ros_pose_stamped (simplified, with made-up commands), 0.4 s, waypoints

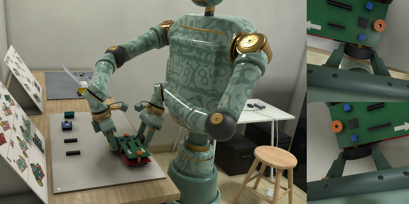R 459 -4 895, -33 6 -94, 21 98 -1, 58. L 341 22 892, 32 -6 -95, -20 -98 0, 59. Base. Camera 930 840 1410, -57 -75 -33, -81 58 9
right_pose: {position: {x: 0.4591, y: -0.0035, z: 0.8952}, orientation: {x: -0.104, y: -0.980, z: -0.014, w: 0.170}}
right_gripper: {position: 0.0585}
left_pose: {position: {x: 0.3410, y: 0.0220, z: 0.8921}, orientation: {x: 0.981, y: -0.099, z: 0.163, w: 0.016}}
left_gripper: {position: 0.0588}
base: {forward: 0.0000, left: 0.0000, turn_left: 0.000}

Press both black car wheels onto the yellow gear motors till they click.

right_pose: {position: {x: 0.4559, y: -0.0012, z: 0.8932}, orientation: {x: -0.102, y: -0.977, z: -0.014, w: 0.187}}
right_gripper: {position: 0.0485}
left_pose: {position: {x: 0.3438, y: 0.0224, z: 0.8921}, orientation: {x: 0.980, y: -0.100, z: 0.173, w: 0.015}}
left_gripper: {position: 0.0487}
